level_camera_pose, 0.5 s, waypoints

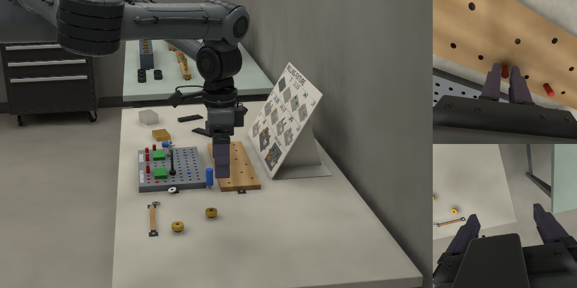R 0 486 1179, 0 100 0, 4 0 -100, 94. L 0 752 1897, 0 100 0, 38 0 -93, 19. Base. Camera 793, -1 35 93, 100 2 0
R500622545500600500504500400094 L500688724500600500538500407019 B500500500

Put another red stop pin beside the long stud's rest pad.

L500682724500600500538500407000
